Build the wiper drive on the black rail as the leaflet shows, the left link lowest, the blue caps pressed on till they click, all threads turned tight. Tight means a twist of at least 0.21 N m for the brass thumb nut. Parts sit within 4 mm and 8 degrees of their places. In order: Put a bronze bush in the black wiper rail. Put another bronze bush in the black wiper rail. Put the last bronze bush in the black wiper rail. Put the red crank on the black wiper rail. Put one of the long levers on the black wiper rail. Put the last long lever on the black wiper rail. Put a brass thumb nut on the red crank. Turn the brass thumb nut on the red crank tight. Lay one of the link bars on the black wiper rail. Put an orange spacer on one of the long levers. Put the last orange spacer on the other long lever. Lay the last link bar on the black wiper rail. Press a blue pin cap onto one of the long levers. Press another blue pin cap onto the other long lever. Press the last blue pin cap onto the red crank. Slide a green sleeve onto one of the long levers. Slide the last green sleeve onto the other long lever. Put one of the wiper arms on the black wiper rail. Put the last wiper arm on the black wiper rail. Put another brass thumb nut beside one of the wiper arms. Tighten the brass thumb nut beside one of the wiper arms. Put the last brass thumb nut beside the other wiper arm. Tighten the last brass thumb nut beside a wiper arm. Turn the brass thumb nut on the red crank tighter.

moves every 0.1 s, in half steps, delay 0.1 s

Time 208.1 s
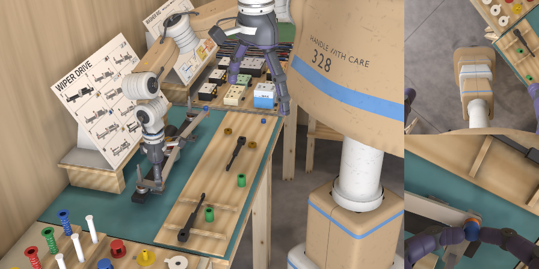C532 R456705517498600503509503400014t500485628i500515631e479609556 L519595436500600500446500584126t500575646i500426647e581525424

Rt500493501i500506499
Rt500496501
Ri500503500
Rt500501501
Ri500499500
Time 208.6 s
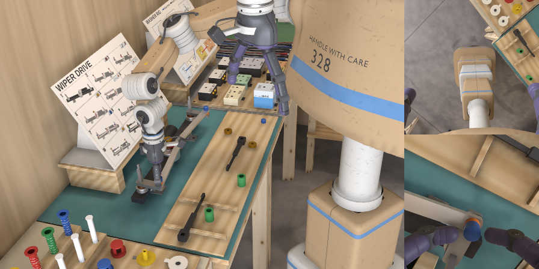C532 R456705517498600503509503400026t500478629i500521631e479609556 L519595436500600500446500584126t500575646i500426647e581525424

Ri500499500
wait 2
R504484500
R506472502
R515464515e497478522
R529466531
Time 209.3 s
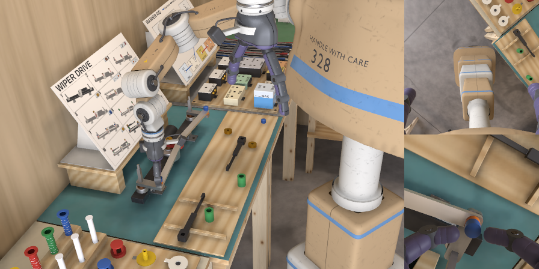C532 R456703517498600503509503400024t500479630i500520631e479608557 L519595436500600500446500584126t500575646i500426647e581525424

R551482560
R569498583
R578508595
R580512597498500498500
R582512598
